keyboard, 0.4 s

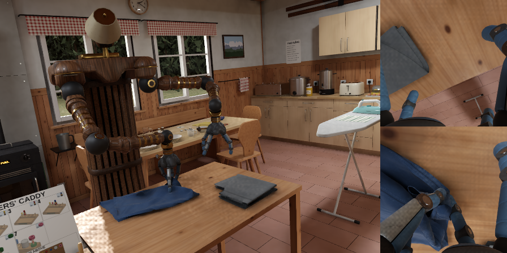R -176 640 1564, 0 100 0, 100 0 0, 0, tips 0 -7 182, 116 0 177, 0 12 183, -117 0 176. L 121 498 1667, -4 100 -1, -80 -3 59, 173, tips 0 97 179, 144 0 160, 0 -96 179, -146 0 157. Base. Camera 1481, -2 20 98, 100 10 0

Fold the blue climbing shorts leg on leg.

R> d2 r26 s6 q1 L> r6 s4 k1 q11 j3 x26 thumb 0 -8 0 middle 0 15 0
